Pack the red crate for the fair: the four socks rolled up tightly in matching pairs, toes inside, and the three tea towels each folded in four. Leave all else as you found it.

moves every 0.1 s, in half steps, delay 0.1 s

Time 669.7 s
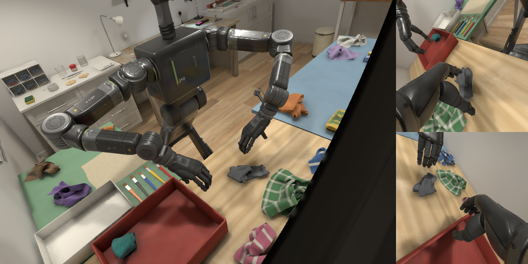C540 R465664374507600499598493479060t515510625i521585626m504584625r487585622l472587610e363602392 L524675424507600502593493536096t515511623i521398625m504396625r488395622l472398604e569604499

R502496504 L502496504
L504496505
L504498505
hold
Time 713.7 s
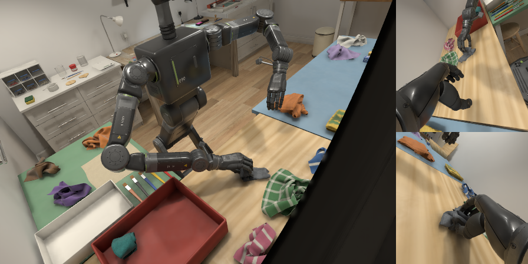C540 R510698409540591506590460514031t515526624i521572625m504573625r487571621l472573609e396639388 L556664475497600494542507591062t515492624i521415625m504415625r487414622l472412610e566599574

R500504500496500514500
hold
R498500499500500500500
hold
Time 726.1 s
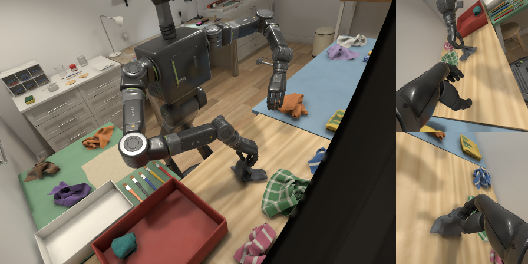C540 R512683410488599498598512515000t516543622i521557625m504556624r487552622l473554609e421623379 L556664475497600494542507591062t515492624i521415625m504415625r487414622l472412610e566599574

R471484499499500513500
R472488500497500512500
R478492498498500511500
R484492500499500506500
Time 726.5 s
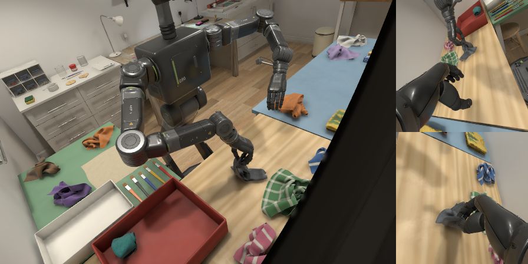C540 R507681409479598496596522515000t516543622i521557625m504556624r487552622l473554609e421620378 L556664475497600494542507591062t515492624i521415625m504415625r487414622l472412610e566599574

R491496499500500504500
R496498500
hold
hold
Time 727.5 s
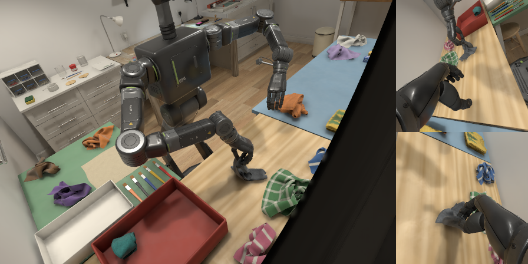C540 R508680409480598497597520514000t516543622i521557625m504556624r487552622l473554609e421620378 L556664475497600494542507591062t515492624i521415625m504415625r487414622l472412610e566599574

R522508502503504483500
R516510500501504482500
R512510500501504482500
R512516500503504488500
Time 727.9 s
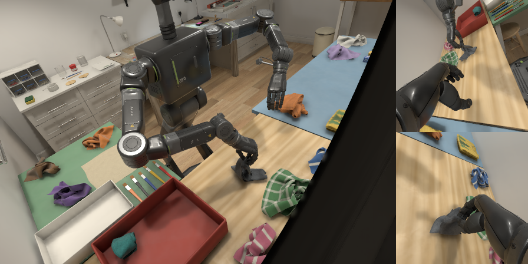C540 R514682410492600499599508512000t516543622i521557625m504556624r487552622l473554609e420623379 L556664475497600494542507591062t515492624i521415625m504415625r487414622l472412610e566599574

R509522501502502492500
R506526501500502496500
R503528499499502497500
R498526499
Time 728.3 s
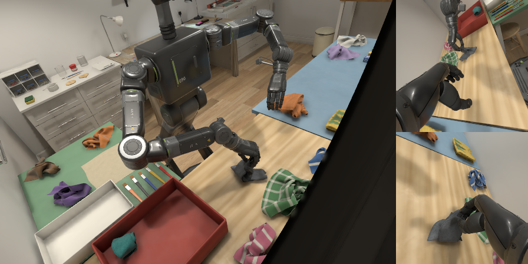C540 R516687410498600500600502510000t516543622i521557625m504556624r487552622l473554609e419627381 L556664475497600494542507591062t515492624i521415625m504415625r487414622l472412610e566599574

R490524497500500504500
R483522497499498509500
R480520498498496511500
R480518498498496511500
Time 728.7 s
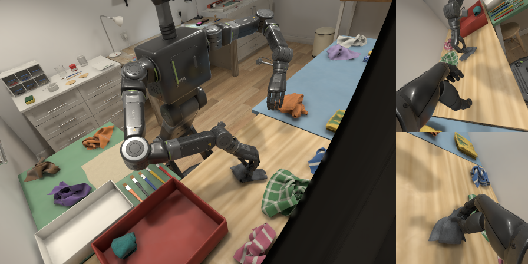C540 R515692409496600500599504510000t516543622i521557625m504556624r487552622l473554609e419629382 L556664475497600494542507591062t515492624i521415625m504415625r487414622l472412610e566599574

R483516497498494511500e508490495
R486512496499496509500
R489508498500496507500
R493500500499496506500t500505498i499494498m501499500r500502500l500502500
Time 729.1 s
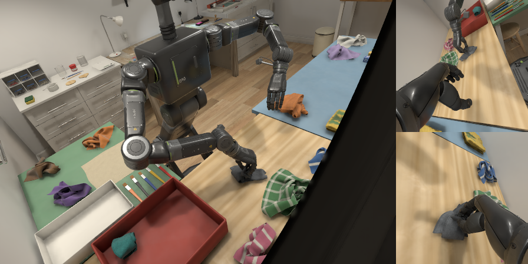C540 R511696409488599498598512513000t516543622i521557625m504556624r487552622l473554609e421628381 L556664475497600494542507591062t515492624i521415625m504415625r487414622l472412610e566600574

R496494500499496506500t500497501i500499500m500502501r500506500l499506500
R496494500500498504500t499492502i500502500m500503501r500508500l499508500
R494498499500498504500t499491502i500504500m500504501r500507500l500506500
R494498499499500506500t499489501i500506500m500505501r500506500l500506500
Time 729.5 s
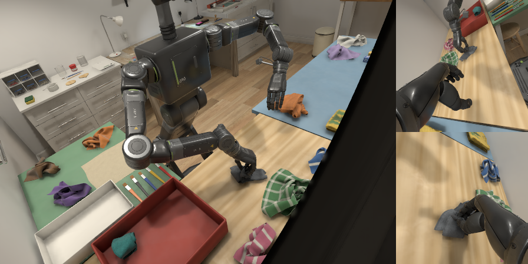C540 R510696409484599498597516515003t515540623i521557625m504558625r487557621l472559609e422627381 L556664475497600494542507591062t515492624i521415625m504415625r487414622l472412610e566599574

R494498499t500496500i500503500m500502500r500503500l500503500
R494496499500500504500t500495500i500504500m500504500r500505500l500505500
R494498499499500506500t500499500i500502500m500502500r500503500l500503500
R494496499t500495500i500505500m500506500r500505500l500505500
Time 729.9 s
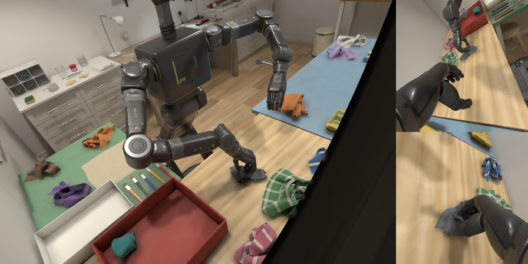C540 R509696409480598497597520515015t515531624i521562625m504562625r487562621l472564609e423626381 L556664475497600494542507591062t515492624i521415625m504415625r487414622l472412610e566599574

R494498499500500504500t500498500i500502500m500503500r500502500l500502500
R494496499500500504500t500494500i500505500m500506500r500505500l500505500
R494496499i500504500r500504500
Rm500503500
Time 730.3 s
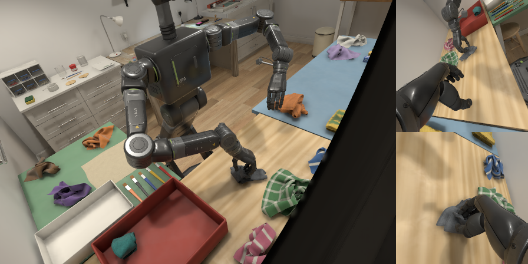C540 R508695408477597496596524515024t515527624i521566625m504567625r487567621l472569609e424626380 L556664475497600494542507591062t515492624i521415625m504415625r487414622l472412610e566599574

hold
hold
hold
R497492501500500496500t501498500i500502500m500502500r500503500l500503500
R499484502501500491500
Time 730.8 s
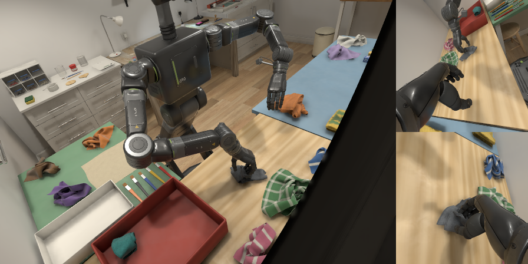C540 R508695408477597496596523515031t515524624i521570625m504570625r487570621l472572609e424625380 L556664475497600494542507591062t515492624i521415625m504415625r487414622l472412610e566599574

R500476500504500486500t500498500i500502500m500502500
R503470499503500483500t500497500i500503500m500502500r500502500l500502500
R506466501502500480500t500492500i500508500m500508500r500507500l500507500
R510466503502500480500
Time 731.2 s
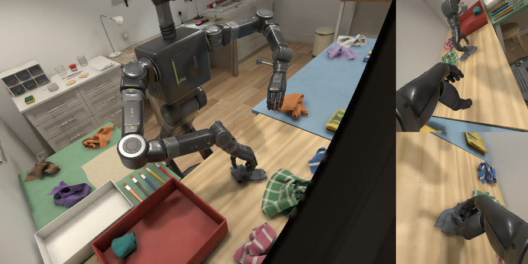C540 R509690408487599498598513515037t515521624i521573625m504572625r487573621l472575609e419625380 L556664475497600494542507591062t515492624i521415625m504415625r487414622l472412610e566599574

R512470503503500483500l501506500
R515476502504500486500
R513482501502500489500
R511486502501500491500
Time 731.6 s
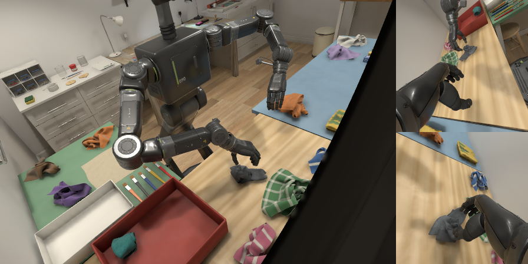C540 R513684409499600500599501516050t515515624i521579625m504579625r487579621l473582610e416625379 L556664475497600494542507591062t515492624i521415625m504415625r487414622l472412610e566599574

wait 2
R498498499
hold
R498500499t500503500i500497500m500497500r500497500l500499500
R498504496499500506500t500506500i500495500m500495500r500495500l500497500
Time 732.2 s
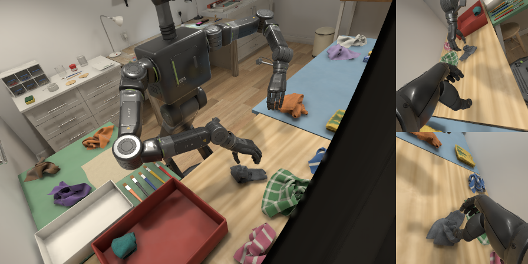C540 R514683409502600500599498516050t515514624i521579625m504579625r487579621l473582610e416625379 L556664475497600494542507591062t515492624i521415625m504415625r487414622l472412610e566599574

R496510495500500512500
R496516495499500518500t500504500i500495500m500495500r500495500l500497500
R494522494496500523500t500504500i500495500m500495500r500495500l500494500
R496526495494500525500m500495500r500495500l500496500
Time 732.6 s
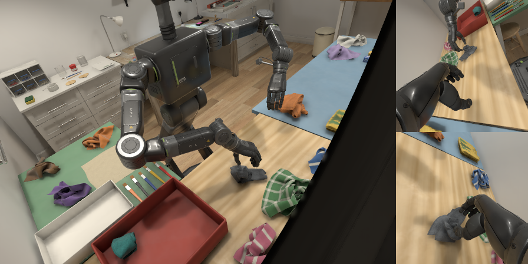C540 R513686408492600499598508515038t515520624i521573625m504573625r487574621l473579610e419624379 L556664475497600494542507591062t515492624i521415625m504415625r487414622l472412610e566599574

R500528496496500523500t500504500i500496500m500496500l500497500
R501526498498500515500t500501500i500499500m500499500l500496500
R498524499499500506500t500506499i500497500m500499500
R497520501t499500500i500500501e508502502
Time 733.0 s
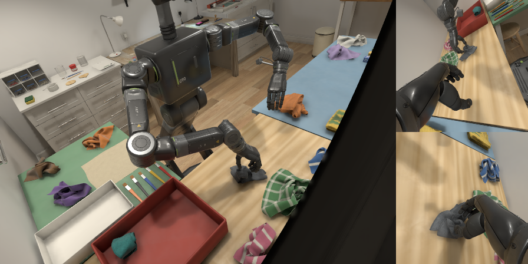C540 R513692408478597497596522515031t515523624i521569625m504569625r487569621l473573610e427625380 L556664475497600494542507591062t515492624i521415625m504415625r487414622l472412610e566599574

R499512502500500500500t500505499i500497499m500498499r500494500l500493500
R500504500501500503500t500500501i500498500m500498500r500498500l500498500
R498502499500500504500t500501500m500499500r500495500l500495500
R498500499500500504500t500505499i500497500m500499500r500497500l500497500
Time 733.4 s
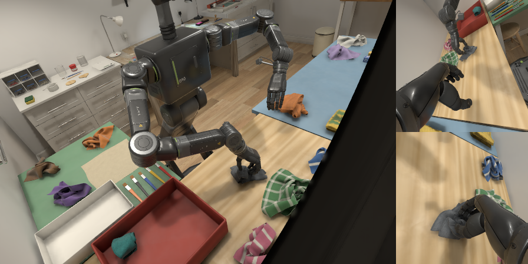C540 R513695408476597497596524515026t515527624i521567625m504568625r487566621l473568610e428625381 L556664475497600494542507591062t515492624i521415625m504415625r487414622l472412610e566599574

R498500499499500506500t500504500i500497500m500496500r500496500l500495500
R498500499499500506500i500495500
R498500499499500506500t500502501i500496500m500496500r500496500l500496500
R497500501498500508500t500503500i500495500m500496500
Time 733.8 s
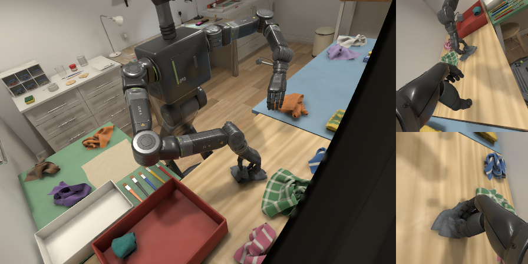C540 R513695408472596496595528515018t515530624i521563625m504564625r487562621l473564610e430625381 L556664475497600494542507591062t515492624i521415625m504415625r487414622l472412610e566599574

R497498501498500511500t500504500i500495500m500496500r500495500l500495500
R497498501500500504500t500505500i500495500m500496500r500495500l500494500
R497500498500500496500i500495500m500496500r500495500l500494500
Rt500505500i500495500m500496500r500495500l500494500
